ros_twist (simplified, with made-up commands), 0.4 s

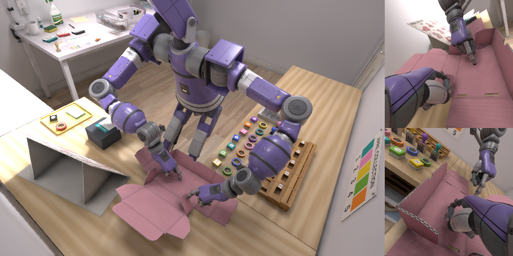R 364 153 15, -1 -7 -100, 7 100 -7, 0, tips 33 78 94, 29 110 121, 5 40 64, -10 38 59. L 400 364 42, 5 -8 -100, -54 84 -9, 0, tips 33 -78 94, 29 -111 121, 6 -40 64, -10 -38 58. Base. Camera 817 503 838, -63 -35 -69, -56 83 9

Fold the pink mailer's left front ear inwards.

right_twist: {linear: {x: 0.000, y: 0.000, z: 0.000}, angular: {x: 0.00, y: 0.00, z: 0.00}}
right_gripper: {position: 0.000}
right_thumb: {thumb_x: 0.000, thumb_y: 0.000, thumb_z: 0.000}
right_index: {index_x: 0.000, index_y: 0.000, index_z: 0.000}
right_middle: {middle_x: 0.000, middle_y: 0.000, middle_z: 0.000}
right_ring: {ring_x: 0.000, ring_y: 0.000, ring_z: 0.000}
left_twist: {linear: {x: -0.007, y: 0.140, z: 0.016}, angular: {x: 0.01, y: 0.01, z: -0.55}}
left_gripper: {position: 0.000}
left_thumb: {thumb_x: 0.000, thumb_y: 0.000, thumb_z: 0.000}
left_index: {index_x: 0.000, index_y: 0.003, index_z: 0.000}
left_middle: {middle_x: 0.000, middle_y: 0.000, middle_z: 0.000}
left_ring: {ring_x: 0.000, ring_y: 0.000, ring_z: 0.000}
cmd_vel: {linear: {x: 0.000, y: 0.000}, angular: {z: 0.000}}
